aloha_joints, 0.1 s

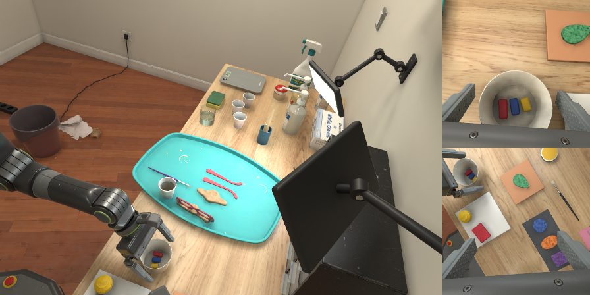R joints 52 -16 71 9 -113 144, 598 44 258, 3 26 -96, 90 -43 -9, 110. L joints 3 9 94 9 -61 -1, 536 279 36, 59 -2 -81, -4 -100 0, 110. Torso joints 793. Camera 697 -33 814, -12 70 -70, 94 30 14
[0.052, 0.149, 1.648, 0.160, -1.062, -0.015, 1.00, 0.907, -0.276, 1.232, 0.160, -1.964, 2.508, 1.00, 0.793]

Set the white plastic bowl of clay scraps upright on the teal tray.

[0.063, 0.146, 1.620, 0.158, -1.043, -0.017, 1.00, 0.907, -0.277, 1.233, 0.160, -1.965, 2.508, 1.00, 0.793]
